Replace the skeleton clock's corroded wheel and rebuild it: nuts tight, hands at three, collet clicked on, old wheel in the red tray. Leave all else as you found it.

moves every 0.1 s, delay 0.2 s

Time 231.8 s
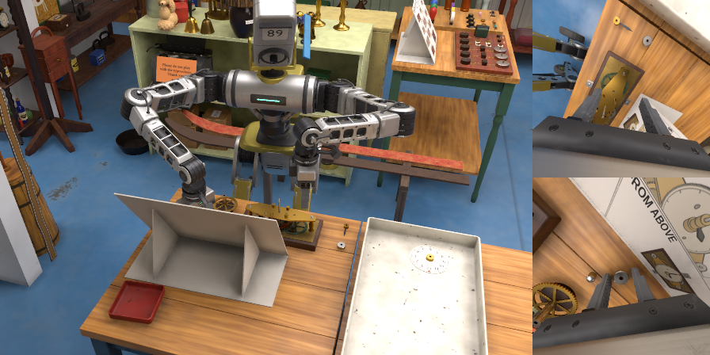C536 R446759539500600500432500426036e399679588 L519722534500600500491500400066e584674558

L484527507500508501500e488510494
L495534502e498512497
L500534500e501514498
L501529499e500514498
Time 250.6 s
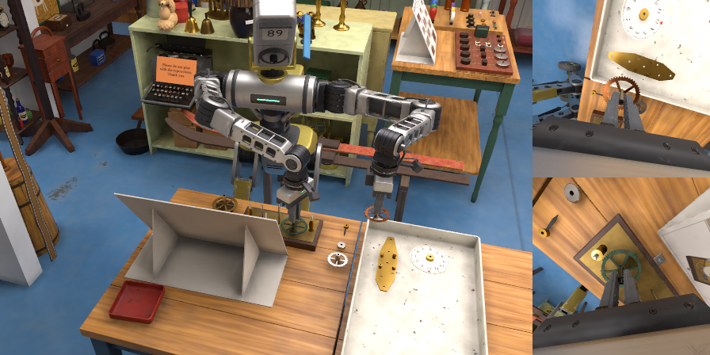C536 R518746536500600500432500426010e458676573 L575723520500600500482500402011e614682579

R500472501
R500465500
R500460500
R500459501
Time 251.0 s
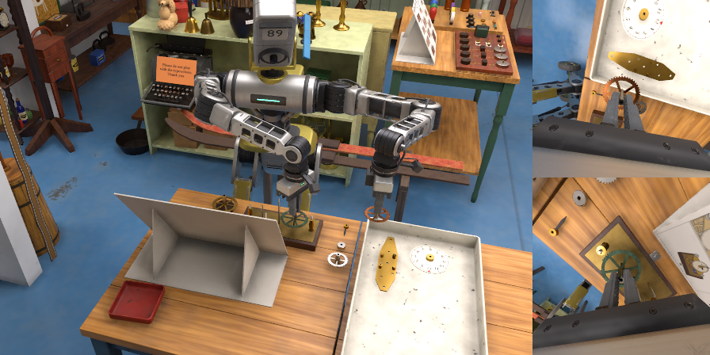C536 R518735536500600500432500426010e458671574 L575723520500600500482500402011e614682579

R500459500
R498461501
R489469506
R476479510
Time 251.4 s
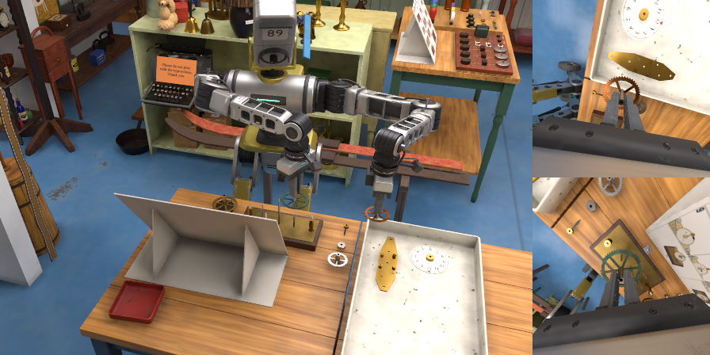C536 R518717536500600500432500426010e458663577 L575723520500600500482500402011e614682579

R463490516
R455497521
R452502523e446489512
R452505522
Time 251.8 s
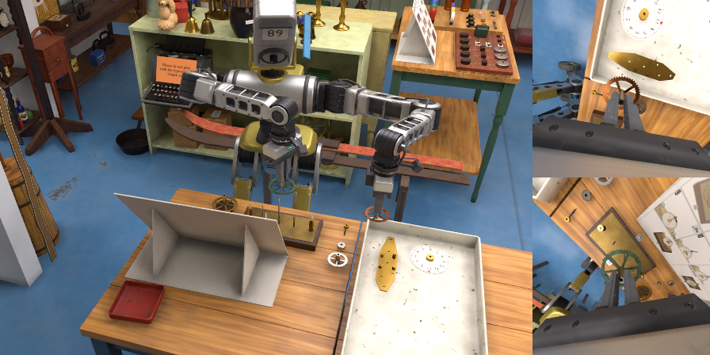C536 R504712542500600500432500426010e441657578 L575723520500600500482500402011e614682579

R452508522
R451511522
R452513522
R453514522
